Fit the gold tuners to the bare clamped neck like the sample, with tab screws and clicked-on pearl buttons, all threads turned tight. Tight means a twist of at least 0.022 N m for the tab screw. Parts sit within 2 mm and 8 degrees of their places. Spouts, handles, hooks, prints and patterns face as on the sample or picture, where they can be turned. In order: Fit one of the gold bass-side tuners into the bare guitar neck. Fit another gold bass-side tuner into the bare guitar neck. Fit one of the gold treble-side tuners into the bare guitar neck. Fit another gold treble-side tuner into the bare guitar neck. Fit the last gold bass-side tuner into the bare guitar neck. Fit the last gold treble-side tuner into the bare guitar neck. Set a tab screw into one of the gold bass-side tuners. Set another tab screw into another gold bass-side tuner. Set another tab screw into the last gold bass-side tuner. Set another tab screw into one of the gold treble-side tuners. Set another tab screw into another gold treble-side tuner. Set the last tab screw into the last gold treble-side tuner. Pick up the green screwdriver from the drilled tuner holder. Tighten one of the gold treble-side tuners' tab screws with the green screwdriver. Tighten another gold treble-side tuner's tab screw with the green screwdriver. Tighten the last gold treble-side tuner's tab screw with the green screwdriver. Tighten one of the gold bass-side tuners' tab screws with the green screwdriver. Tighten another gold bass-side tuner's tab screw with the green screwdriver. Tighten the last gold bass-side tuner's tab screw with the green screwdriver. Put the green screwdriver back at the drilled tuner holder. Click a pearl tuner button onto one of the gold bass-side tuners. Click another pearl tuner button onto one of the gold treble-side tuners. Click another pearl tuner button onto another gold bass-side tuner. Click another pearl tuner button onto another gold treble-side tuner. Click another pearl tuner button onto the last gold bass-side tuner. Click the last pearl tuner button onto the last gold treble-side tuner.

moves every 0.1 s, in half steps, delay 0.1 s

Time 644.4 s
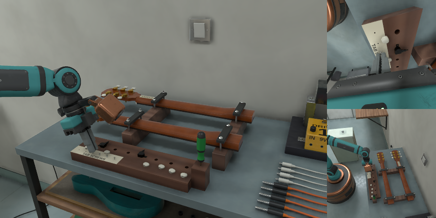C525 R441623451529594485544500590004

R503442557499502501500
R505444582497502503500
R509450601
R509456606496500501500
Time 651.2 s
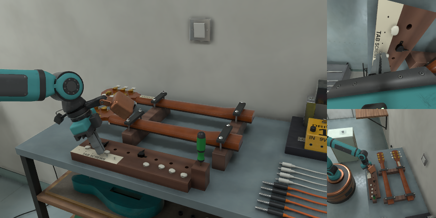C525 R447624448532595498507500600004

R476446547500512500500
R463446569500516500500
R456452585500518500500
R454460592499518501500
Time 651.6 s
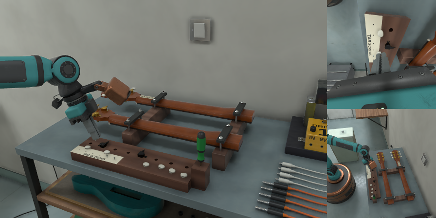C525 R441614459532594495516500599004

R454466594499520501500
R454468594500520500500
R453470593500520500500
R453472593500520500500
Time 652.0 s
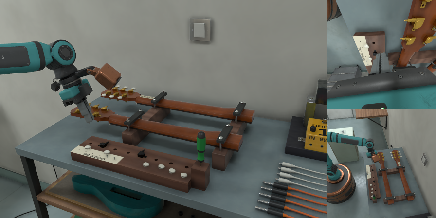C525 R433608477531594490528501596004

R452476596500520500500
R454482594501520501500
R459494582501516501500
R465508565501514501500
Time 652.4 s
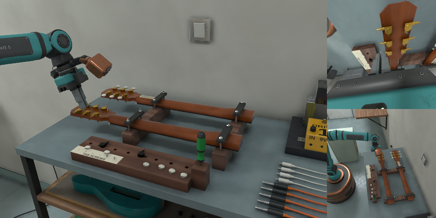C525 R425605494530594486540501592004

R477518540
R488524519500506500500
R494522505
R499516501
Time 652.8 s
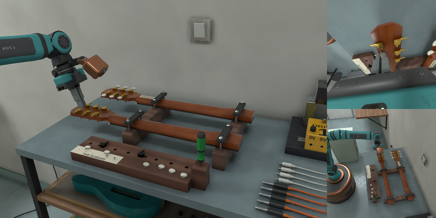C525 R422610500529595485544501590004

hold
R499502499
hold
hold
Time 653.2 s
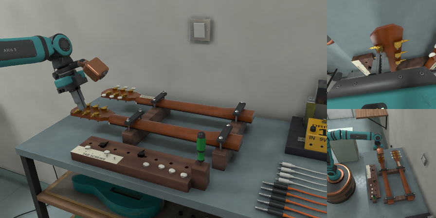C525 R422611500529595485544501590004

hold
R499500499
R499502499
R499508499
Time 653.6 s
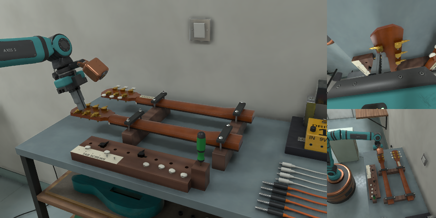C525 R422611500529595485544501590004

R499510499
hold
hold
hold
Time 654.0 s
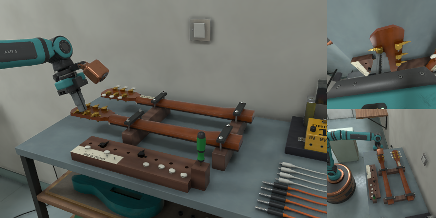C525 R422613500529594485544501590004

R499500499499500501510
hold
hold
hold
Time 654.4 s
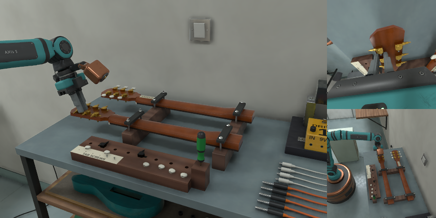C525 R422613500529595484544502590014

R496488498
R492476497
R473472492
R447484487
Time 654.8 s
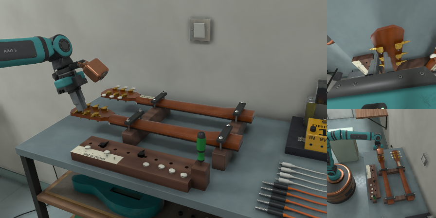C525 R420610500528595484544502590014

R433502483
R436518483
R457526488
R478526493
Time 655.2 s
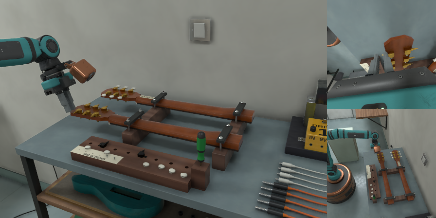C525 R410613497529594484544502590014

R494518497
R502510496
R504500496
R504496496
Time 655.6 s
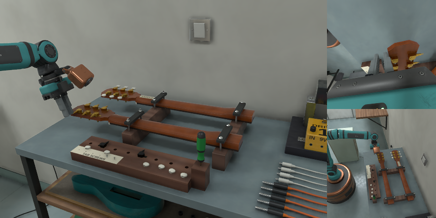C525 R409615497529595484544502590014

R503496497
hold
hold
R496498498
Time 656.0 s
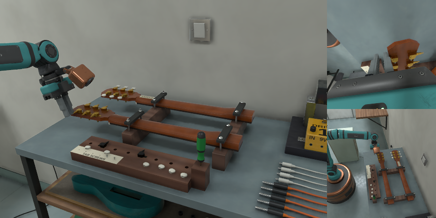C525 R410615496528595484544502590014

R493494501
R494478500
R502460493
R524454467501502499500
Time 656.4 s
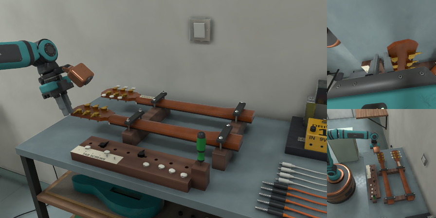C525 R409612496529595484544502590014

R549462438501504499500
R565480418501506499500
R571496409500506500500
R571510409500506500500
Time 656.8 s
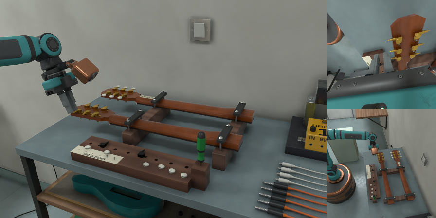C525 R420608484528595484547501588014

R571516409500506500500
R571516409500506500500
R571516409499506499500
R573516411500506497500
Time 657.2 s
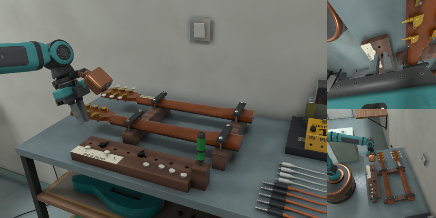C525 R434611467527595483550501587014

R571520412500506497500
R570524411500506497500
R566530415499506499500
R555536427499506499500
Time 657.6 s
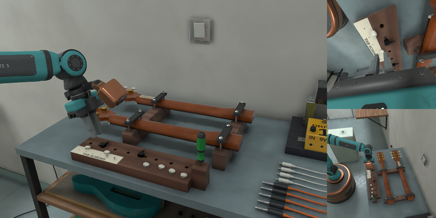C525 R447616451527595483553500585014

R542540445
R524538467
R510530485
R502516496
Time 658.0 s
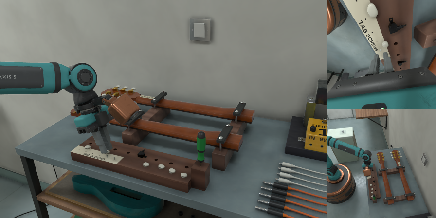C525 R453623444527595482555500584014

R497506500500502500500
hold
hold
hold
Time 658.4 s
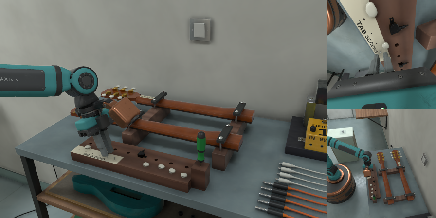C525 R453624444527595482556501583014

R499502499
R499506499
R499508499
R497506500
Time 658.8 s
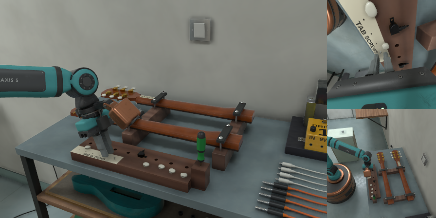C525 R453626444527595481556501583014

hold
hold
hold
R499498499500500500487
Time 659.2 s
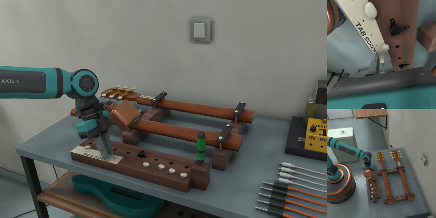C525 R453626444527595481556501583014

hold
hold
hold
hold
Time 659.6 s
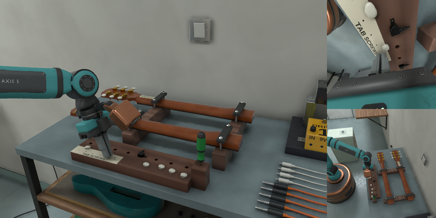C525 R453626444526595481556501583004

hold
R497490500
R497480500
R494464508501498499500
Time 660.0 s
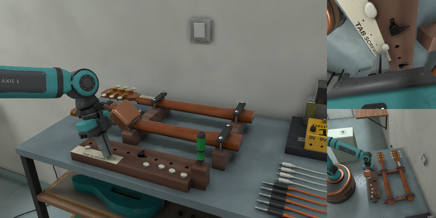C525 R453625444526595481556501583004

R486452521
R477446546501496499500
R469446567501494499500
R463454583500492500500
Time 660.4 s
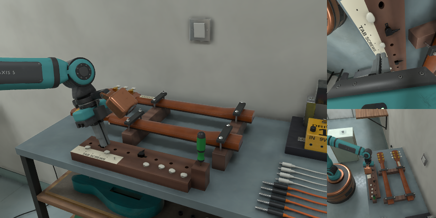C525 R450616451528595483553500584004

R460458589501494499500
R458464593503494500500
R458468593503494500500
R458470593503492500500
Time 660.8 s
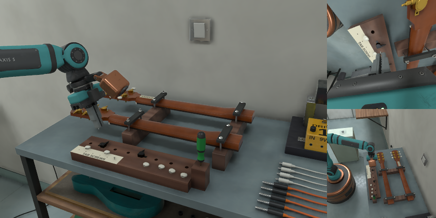C525 R443610468529595485550499587004

R457472595503492500500
R457476595503492500500
R458482593503494500500
R464496582503494500500
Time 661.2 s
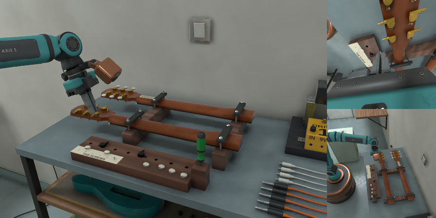C525 R435606486530595487546498589004

R469508567
R480518540501496499500
R489524521
R494520505
